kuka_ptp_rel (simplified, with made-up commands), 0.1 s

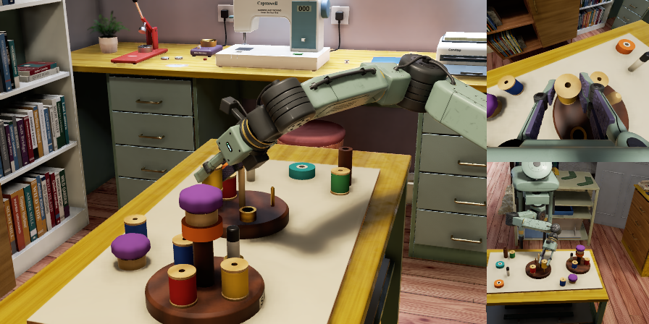R joints 47 107 -84 105 58 -93 -90, 857 -41 122, 64 -42 -64, -55 -83 0, 39. Torso joints 617. Base. Camera 562 1062 537, 20 -92 -33, -98 -20 -2

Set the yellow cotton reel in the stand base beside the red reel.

PTP_REL {A1 -0.16, A2 -0.19, A3 -0.27, A4 -0.07, A5 -0.24, A6 0.09, A7 0.14}
GRIP(35.1)
